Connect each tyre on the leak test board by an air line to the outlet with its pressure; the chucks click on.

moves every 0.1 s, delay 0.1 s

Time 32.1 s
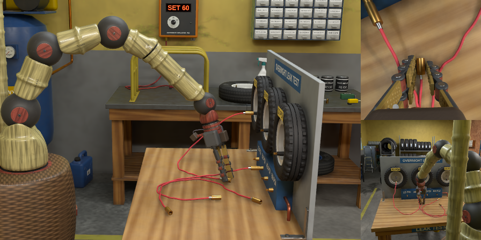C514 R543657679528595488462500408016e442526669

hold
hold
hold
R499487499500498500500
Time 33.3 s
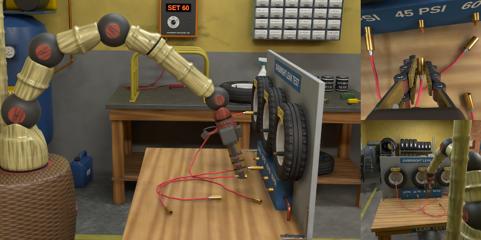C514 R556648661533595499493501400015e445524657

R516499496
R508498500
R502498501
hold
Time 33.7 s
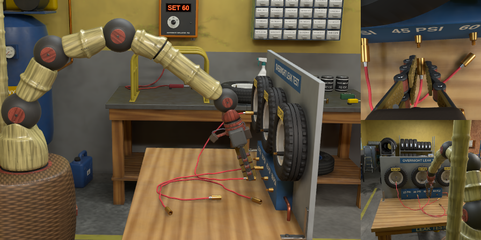C514 R562648659533594499498500400015e449527655

hold
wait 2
R498497501
hold
hold
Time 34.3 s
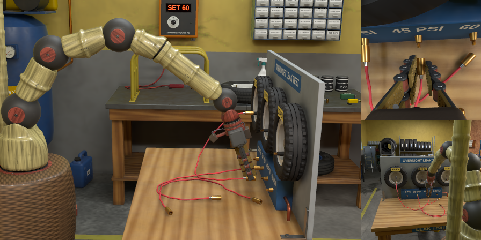C514 R562648660533594499498500400015e449527655

hold
hold
R504499501500500501500
R509499501500500502500
R510500501
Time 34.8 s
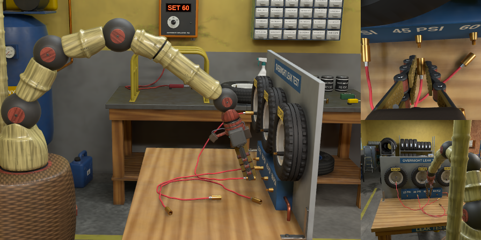C514 R563648660533594499498500400015e450528655

R508499500
R506497500
R506496500
R507497500
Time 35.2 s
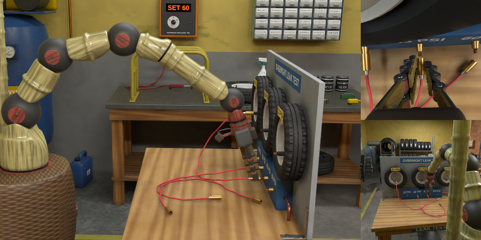C514 R567649660531595499498500400015e453531656

R507498500
R509497500
R511497500
R512496500
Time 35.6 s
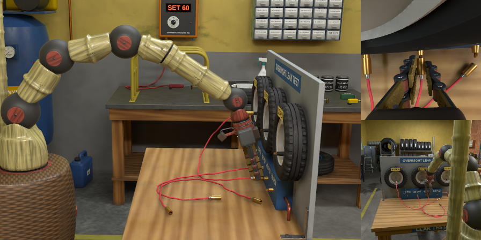C514 R569648660530595500498500400015e455533656

R513496500
hold
hold
hold
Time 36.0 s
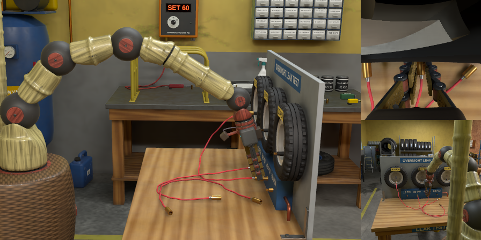C514 R570648660529596499498500400015e456535656

R504497499
R499498499
R496499500
R494499500
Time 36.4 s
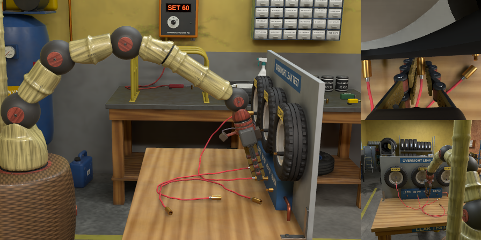C514 R570648660531595499498500400015e455534656

R494499500
hold
hold
R498497500500500500500
hold
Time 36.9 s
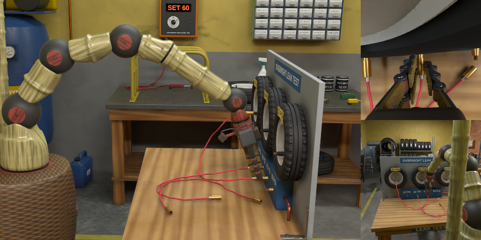C514 R570648660532595499498500400015e454532656

hold
hold
R499498500
hold
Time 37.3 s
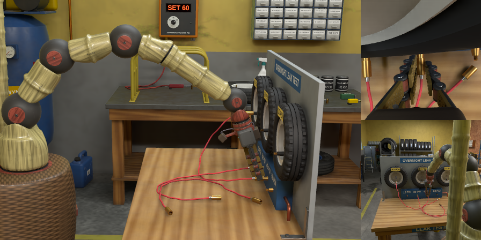C514 R570648660532595500498500400015e454532656

hold
hold
R499498500500500500510
hold
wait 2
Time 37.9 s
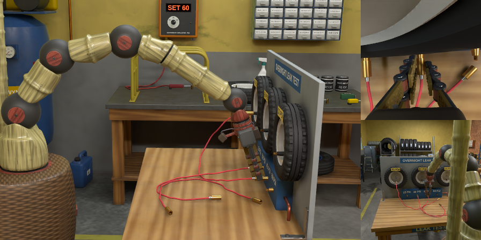C514 R570648660532595500498500400018e454532656

hold
hold
R497496500500500500513
R491487499500500501500
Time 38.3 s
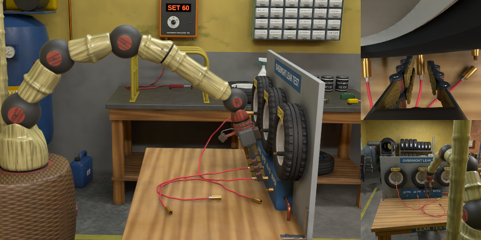C514 R570648660532595500498500400026e454533656

R485480494500501501500
R483480480500506499500
R485488465500511498500
R488497457500514499500
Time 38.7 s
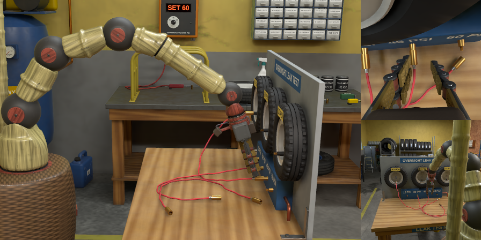C514 R564642654533594498493500400038e449526654

R491503456500515501500
R494507461500514502500
R496509469500512502500
R499513481500509501500
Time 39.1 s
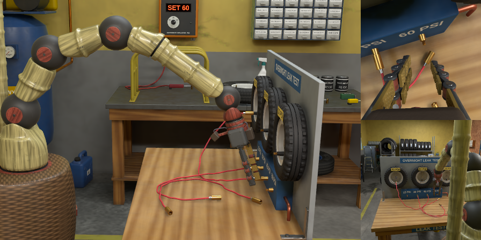C514 R561644637530595492472501404038e448525648

R501512492500506501500
R501507498
hold
hold
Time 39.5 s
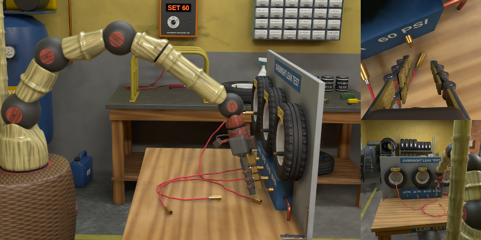C514 R561649633528595490465500406038e451529646

hold
hold
R499500500
R502505499500501500500
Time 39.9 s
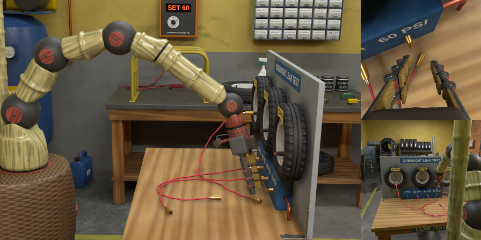C514 R561649633528595490465500406038e451529646

R504510499
R505513499500502500500
R503513500
R501510500
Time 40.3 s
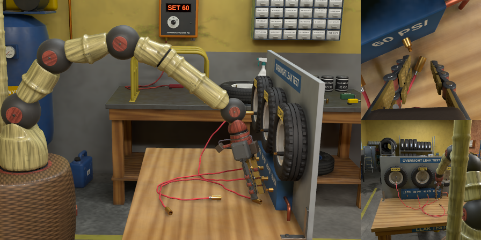C514 R563654632528595489463500407038e453532646

R499506500499500499462
R499502500
R498501501
hold
